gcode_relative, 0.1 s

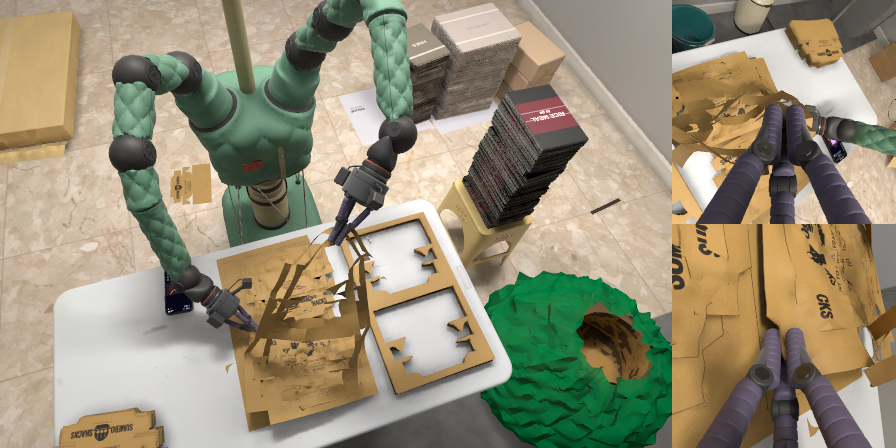R 696 -157 773, 64 58 -50, 37 33 87, 5. L 683 64 1193, 50 -68 -54, -12 -67 73, 5. Camera 1064 -86 1989, -45 18 -87, 30 95 4

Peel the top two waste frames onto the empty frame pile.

T1 G91 G1 X0.0 Y0.0 Z0.0 A0.0 B0.0 C0.0 S0.0
T2 G91 G1 X2.0 Y-0.2 Z2.0 A0.0 B0.0 C0.0 S0.0
